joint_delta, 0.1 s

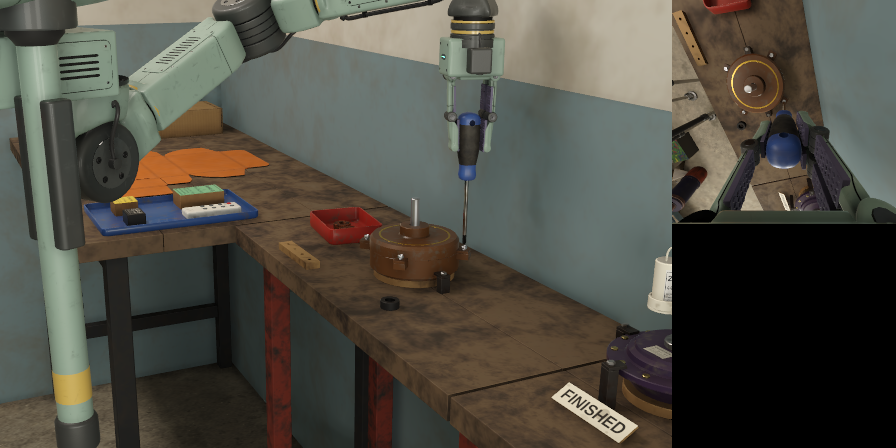R joints -10 116 84 77 64 101 -124, 694 -298 1025, -1 -1 -100, 80 -60 0, 31. Torso joints 604. Base. Camera -400 -1068 1282, 69 66 -28, 69 -72 0

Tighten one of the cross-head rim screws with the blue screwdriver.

R497498500507502495389491 T499 B500500500
